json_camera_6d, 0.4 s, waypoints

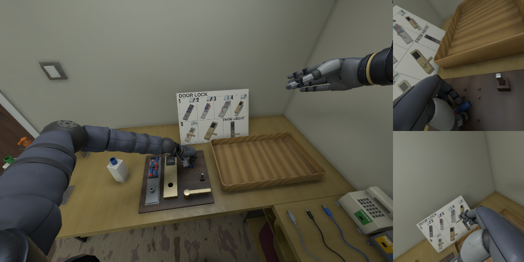R 259 -135 413, -78 16 61, 50 -43 75, 96, tips 15 -12 123, 21 106 124, 4 106 125, -13 107 122, -28 104 102. L -33 169 782, 0 75 67, -75 44 -50, 9, tips 15 -29 124, 15 -64 126, 6 -44 75, -10 -40 66, -21 -39 60. Camera 1474, 0 -75 -67
{"right": {"position": [0.259, -0.135, 0.413], "rotation": [-0.380, -0.890, -0.251, 0.499, -0.426, 0.754], "gripper": 0.096, "thumb": [0.015, -0.012, 0.123], "index": [0.021, 0.106, 0.124], "middle": [0.004, 0.106, 0.125], "ring": [-0.013, 0.107, 0.122], "little": [-0.028, 0.104, 0.102]}, "left": {"position": [-0.033, 0.169, 0.782], "rotation": [0.664, 0.498, -0.559, -0.748, 0.442, -0.495], "gripper": 0.009, "thumb": [0.015, -0.029, 0.124], "index": [0.015, -0.064, 0.126], "middle": [0.006, -0.044, 0.075], "ring": [-0.010, -0.040, 0.066], "little": [-0.021, -0.039, 0.060]}}

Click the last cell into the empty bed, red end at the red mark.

{"right": {"position": [0.260, -0.135, 0.413], "rotation": [-0.380, -0.890, -0.251, 0.499, -0.426, 0.755], "gripper": 0.096, "thumb": [0.015, -0.012, 0.123], "index": [0.021, 0.106, 0.124], "middle": [0.004, 0.106, 0.125], "ring": [-0.013, 0.107, 0.122], "little": [-0.028, 0.104, 0.102]}, "left": {"position": [-0.033, 0.169, 0.783], "rotation": [0.664, 0.498, -0.558, -0.748, 0.442, -0.495], "gripper": 0.000, "thumb": [0.015, -0.036, 0.124], "index": [0.016, -0.054, 0.125], "middle": [0.006, -0.044, 0.075], "ring": [-0.010, -0.040, 0.065], "little": [-0.021, -0.039, 0.059]}}
